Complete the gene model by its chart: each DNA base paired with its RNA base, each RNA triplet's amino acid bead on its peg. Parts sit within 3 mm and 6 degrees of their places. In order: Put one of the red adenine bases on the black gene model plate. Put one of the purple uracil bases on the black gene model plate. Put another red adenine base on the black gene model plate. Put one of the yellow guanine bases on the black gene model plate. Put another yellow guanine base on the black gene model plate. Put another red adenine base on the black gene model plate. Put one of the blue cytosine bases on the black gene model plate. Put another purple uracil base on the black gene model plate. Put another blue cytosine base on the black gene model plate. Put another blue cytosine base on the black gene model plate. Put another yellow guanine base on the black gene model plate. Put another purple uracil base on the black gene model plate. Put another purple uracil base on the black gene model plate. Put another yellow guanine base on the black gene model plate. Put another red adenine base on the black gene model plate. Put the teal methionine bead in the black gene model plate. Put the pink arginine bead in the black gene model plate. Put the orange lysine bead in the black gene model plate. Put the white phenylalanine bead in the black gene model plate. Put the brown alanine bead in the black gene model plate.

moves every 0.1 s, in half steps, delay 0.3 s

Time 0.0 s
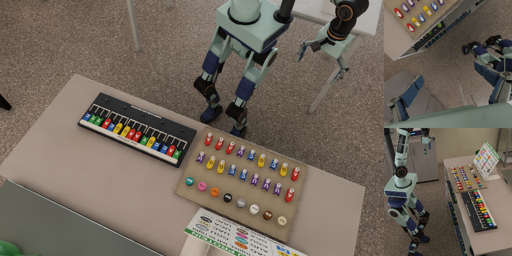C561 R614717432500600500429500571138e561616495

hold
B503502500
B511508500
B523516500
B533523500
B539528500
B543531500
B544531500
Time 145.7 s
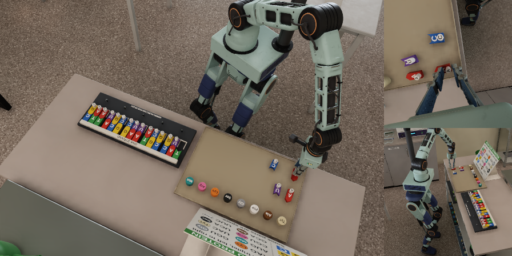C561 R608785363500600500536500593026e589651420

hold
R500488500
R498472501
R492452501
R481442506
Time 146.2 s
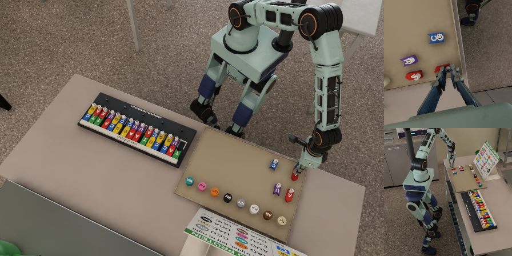C561 R608783363500600500536500593013e589651421

R455450513
R429462517
R410480523
R401492527501502502500
R399498528
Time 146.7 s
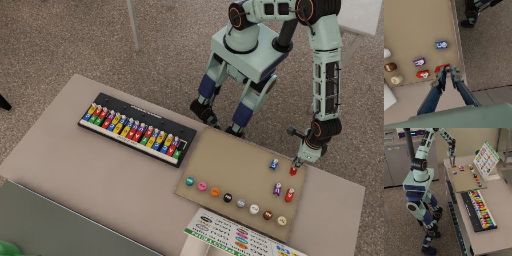C561 R599772366500600500536500593013e583640426

R399500528
R397500529502502499500
R399500528
R399500528
R399500528501502502500
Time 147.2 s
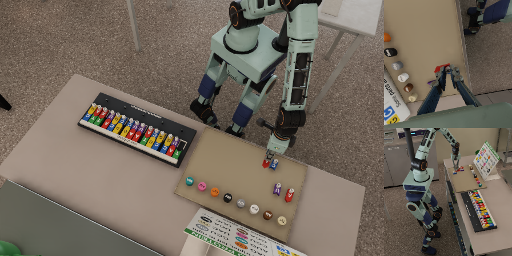C561 R571771373500600500538500593013e569633429

R397500529
R397500529
R399500528500502500500
R399500528
R398500526
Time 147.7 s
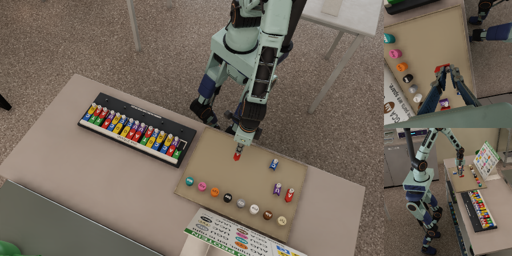C561 R543771380500600500539500592013e554629430

R397500529501502502500
R397500529
R399500528
R403502527
R406506525500502500500
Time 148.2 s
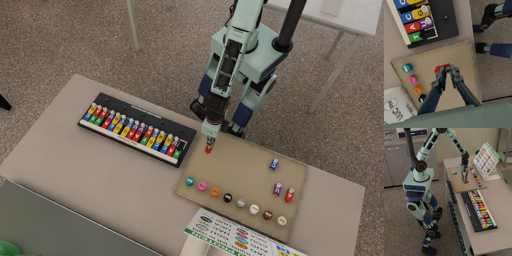C561 R512771388500600500540500592013e539629432

R426512521
R449516513
R475520507
R494518501
R502516499
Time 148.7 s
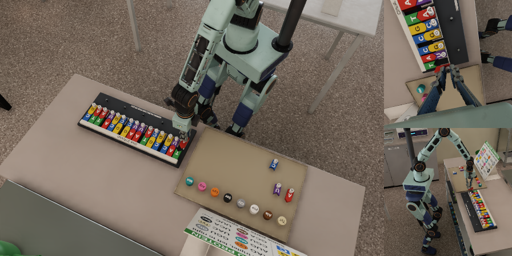C561 R492774393501600500541500591013e526632433

R503512501
R500508500
hold
hold
hold
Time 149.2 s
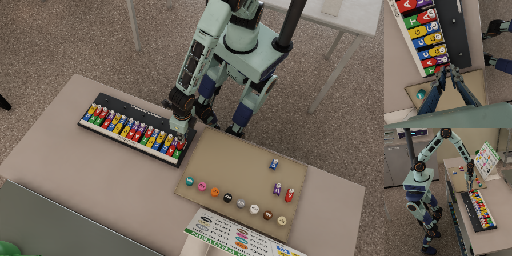C561 R492777393500600500541500591013e524635431

R500504500
R500508500
R500510500
R500510500
R499510498
R498510496
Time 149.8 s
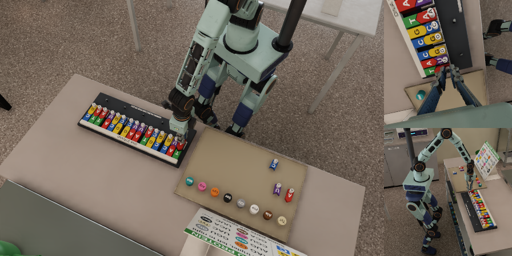C561 R492778393500600500541500591013e524635430

R499510498
R500510500
R500510500
R500510500
hold
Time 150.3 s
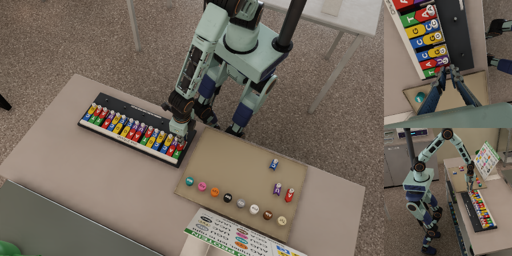C561 R492781393500600500541500591013e523637429

hold
R500504500500500500514
hold
hold
hold
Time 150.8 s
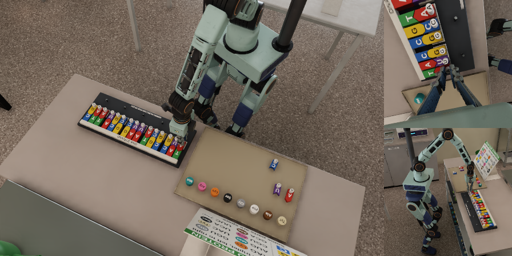C561 R492782393500600500541500591016e522638428

R500492500
R500482500
R501474493500500500516
R503474481
R506478458e511498495
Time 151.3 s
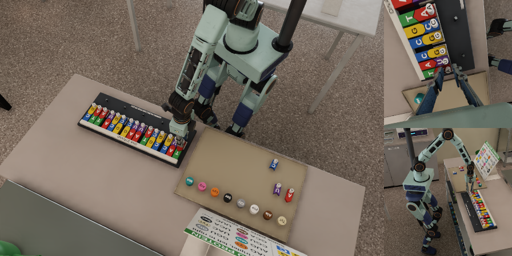C561 R492780393500600500541500591028e523637429

R508486433e513512479
R514492416e516526467
R517498403e518534460
R517500403e516540456
R517502402498502501500e514542457
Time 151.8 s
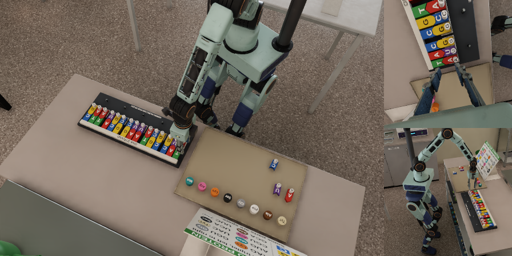C561 R495776377500600500541500591044e526639425

R514504411
R512508425
R507514451
R504520474
R501520491
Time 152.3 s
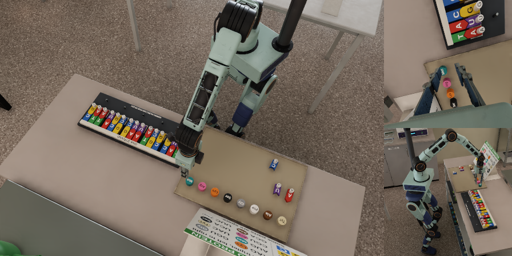C561 R499777353500600501542499591044e530650414

R501516497
R500510500
hold
hold
hold
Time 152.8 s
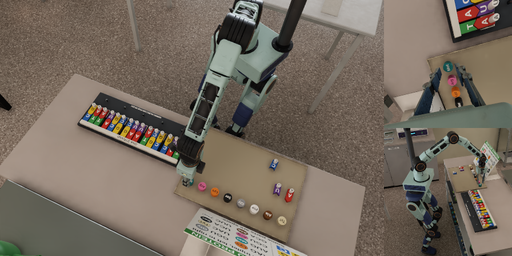C561 R500781351500600500542500591044e530655412

R500508500
R500518500
R499526498
R499526498
R500520500
R501510502500498500478
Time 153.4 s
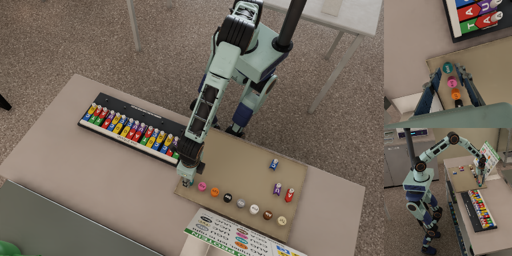C561 R500785351500600500542500591044e529657410

R500504500
R500502500500500500500
hold
hold
R500486500
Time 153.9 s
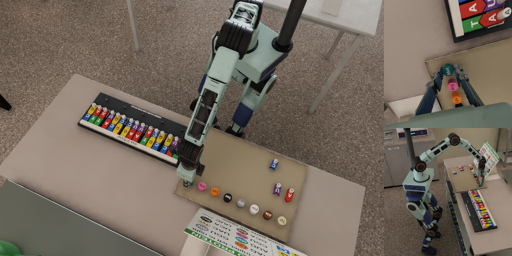C561 R500787351500600500541500591031e529659410

R501468502
R498450512
R496440526
R491448554
R488464584
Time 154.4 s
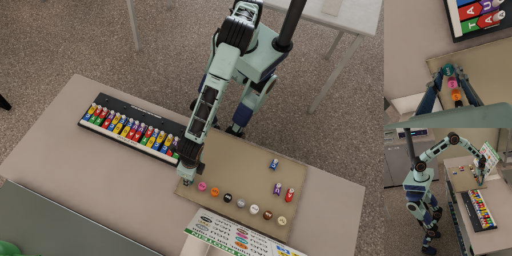C561 R499779353500600499541501591031e530654412

R487482601
R487494608
R485500611
R485500611
R486500610
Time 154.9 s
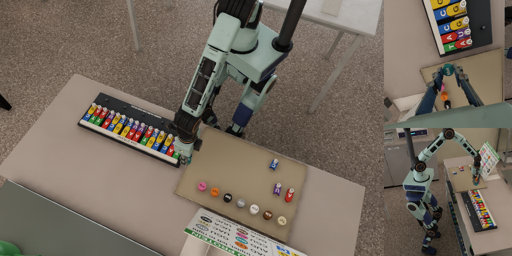C561 R496773374500600499541501591031e529638425

R487504606
R487510591
R491514569
R496518537
R500520511
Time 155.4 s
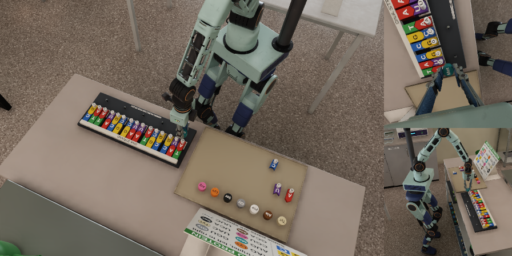C561 R491774405500600499541501591031e524630438

R501518502
R499512498
R500508500
hold
R500502500
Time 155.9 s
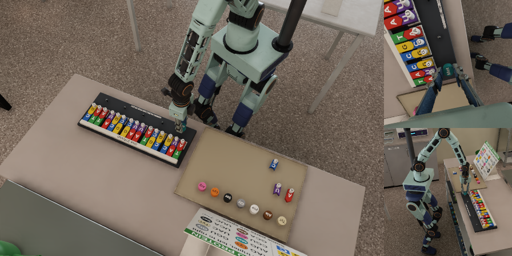C561 R491778408500600500541500591031e521631437

hold
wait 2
R500504500
R498508501
R498510501
R500508500
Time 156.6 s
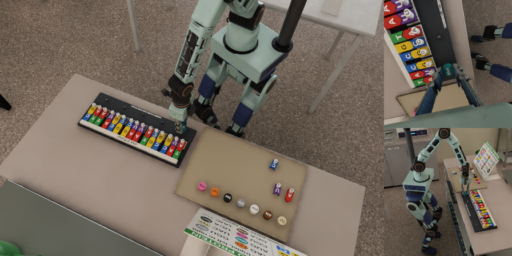C561 R491779408500600500541500591031e520632436

R500508500
R500510500
R500512500
R500512500
R500510500
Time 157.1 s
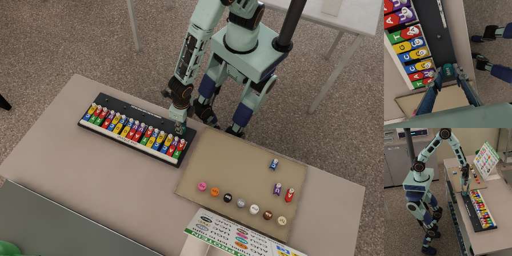C561 R491782408500600500541500591031e519633435

R500510500
hold
hold
R500502500500500500513
hold
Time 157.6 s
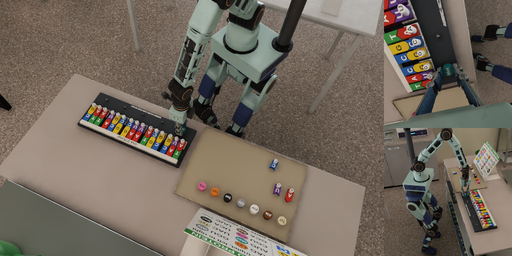C561 R491784408500600500541500591031e518635434

hold
hold
R500498500
R500486500
R501472497
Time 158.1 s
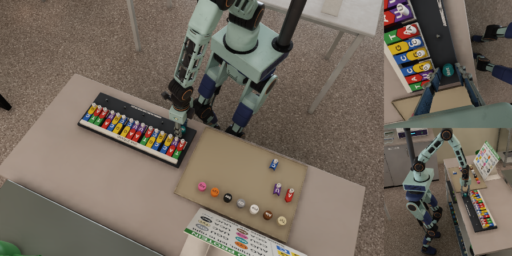C561 R491785408500600500541500591044e518635434

R507462480
R514464457
R522476425
R531488404
R534496396
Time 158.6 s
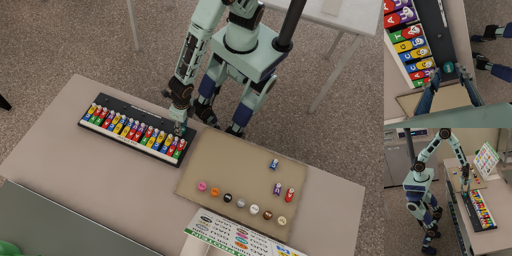C561 R492778405500600500541500591044e523632435

R535498394
R535500394
R533500394e519538459
R535502394e517542458
R534502396
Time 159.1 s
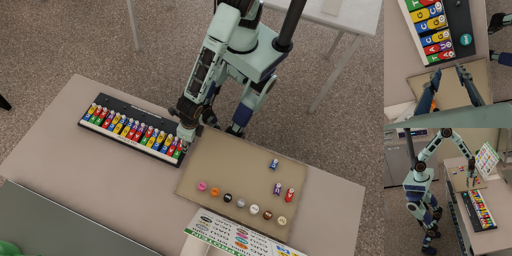C561 R501776379500600501541500591044e532639423

R533504403
R527508416
R517516447
R508522473
R501520493
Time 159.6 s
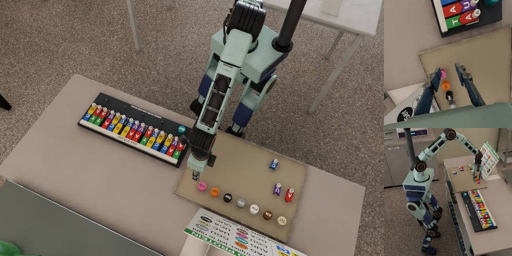C561 R511776349500600501541499591044e537651412

R499514498
R500508500
R500504500
hold
hold
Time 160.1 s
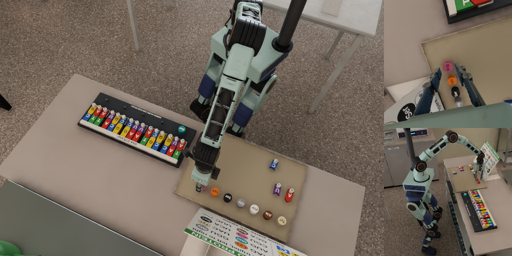C561 R512781346500600500541500591044e537656409

R499508498
R499518498
R500524500
R500526500
R500520500
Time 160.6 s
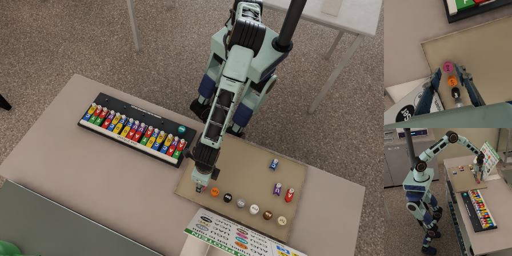C561 R512784346500600500541500591044e537657409

R500510500500500500478
R500502500
R500502500
hold
R498502501
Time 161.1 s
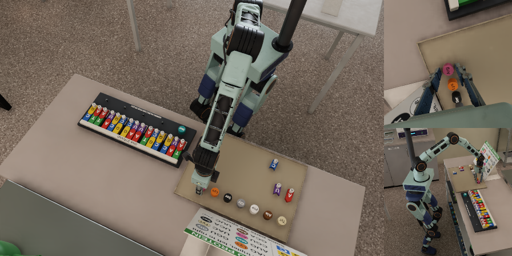C561 R512787346500600500541500591037e537660407

hold
hold
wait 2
R500488500
R498470501
R494450507
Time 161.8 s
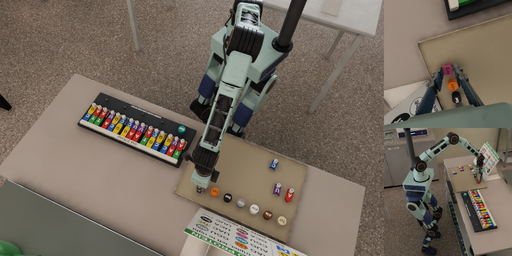C561 R512787346500600500541500591031e536660407

R486440517
R467446536
R448462557
R437480571
R430492576
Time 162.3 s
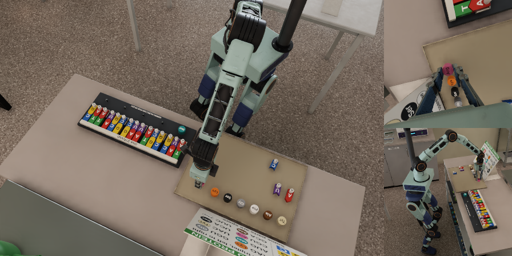C561 R508775350500600500541501591031e536650413

R427498579
R427500579
R427500579
R426500582
R426500582
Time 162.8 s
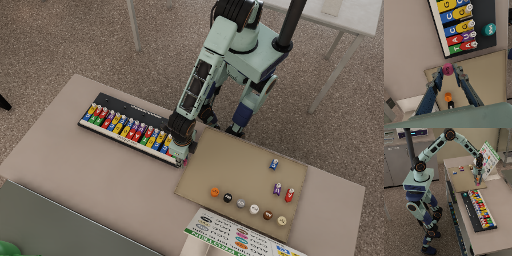C561 R487772372500600500541500591031e525642423

R427500579
R426500582
R427500579
R428500581
R428500581
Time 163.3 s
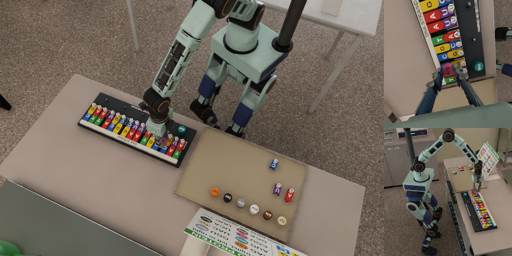C561 R468772392500600500541500591031e513639432

R427500579
R425500580
R426500582
R426500582
R429502578
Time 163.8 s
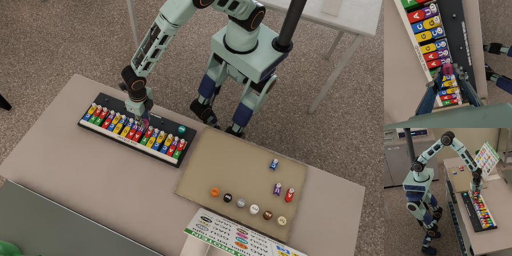C561 R448772413500600500541500591031e502639443

R430504576
R445510560
R460516543
R479520522
R492518508
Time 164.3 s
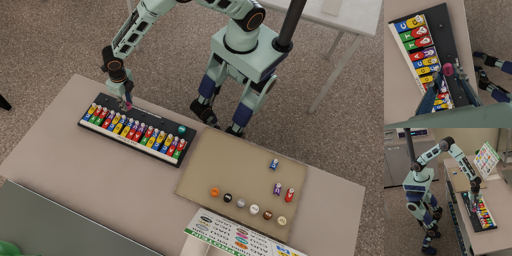C561 R429773434500600500541500591031e490644452

R500514500
R502512499
R502508499
R500504500
R500502500
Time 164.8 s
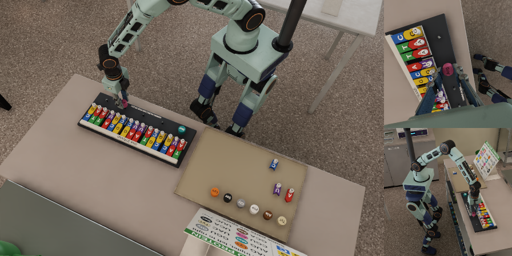C561 R426778437500600500541500591031e487647453

hold
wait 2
R499504498
R499508498
R499510498
R499508498
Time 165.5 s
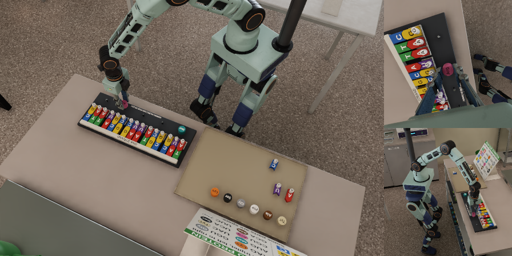C561 R427779436500600500541500591031e487647453

R500508500
R502510499
R502512499
R500512500
R500510500
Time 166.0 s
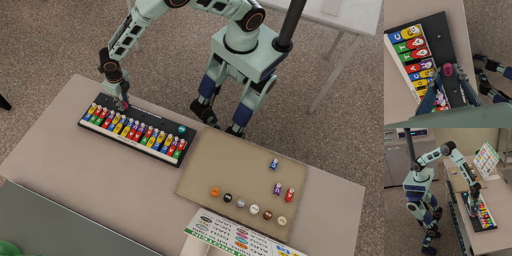C561 R426781436500600500541500591031e486649452

R500510500
hold
hold
hold
R500502500500502500513
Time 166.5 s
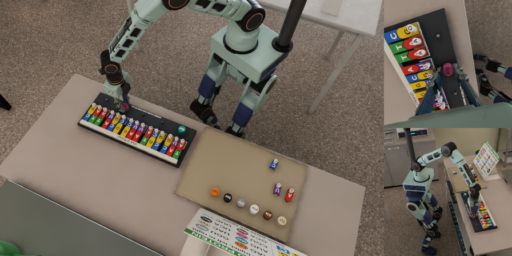C561 R427784436500600500541500591031e485650452

hold
R500500500500500500500
hold
R500492500
R500480500
R508468492
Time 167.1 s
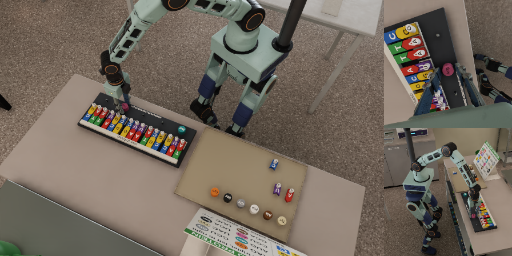C561 R426784436500600500542500591044e485650452

R521464478
R543470458
R561480439e540472476
R574490425
R577498421
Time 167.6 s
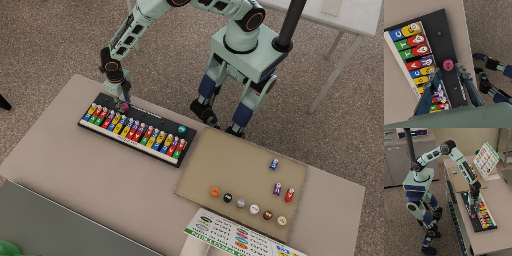C561 R430777433500600500542500591044e491645450

R577500421
R579500420
R575500422
R577500421
R578500423
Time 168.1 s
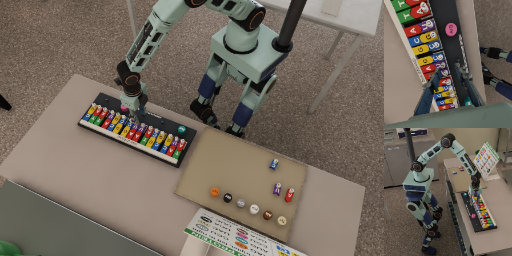C561 R450775413500600500542500591044e503640440

R579500420
R576500424
R576502424
R577500421500498500500
R575500422
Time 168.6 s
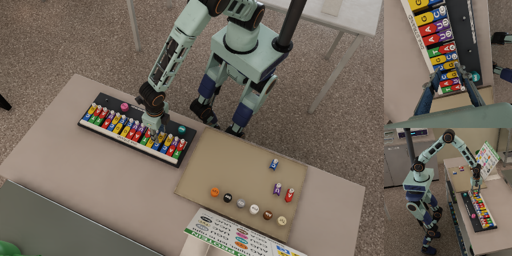C561 R472775392500600500542500591044e516640430

R577500421
R577500421
R577500421
R577500421
R577500421
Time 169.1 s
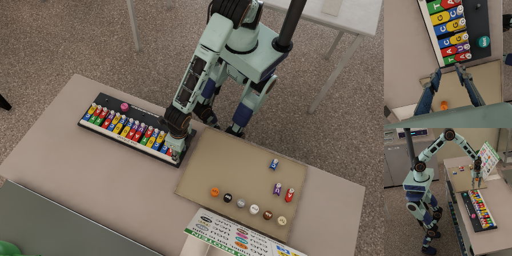C561 R494776370500600501541500591044e530643420

R577502421
R574504425
R566506435
R550512450
R529520470
